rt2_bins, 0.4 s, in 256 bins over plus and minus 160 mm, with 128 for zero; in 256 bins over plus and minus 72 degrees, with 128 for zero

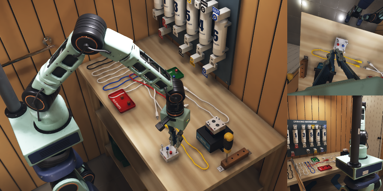R 414 -282 950, 0 0 -100, -50 87 0, 7. Base. Camera -32 -977 2037, 31 64 -70, 86 -50 -9

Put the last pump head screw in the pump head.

0 128 128 122 128 128 128 255 128 128 128
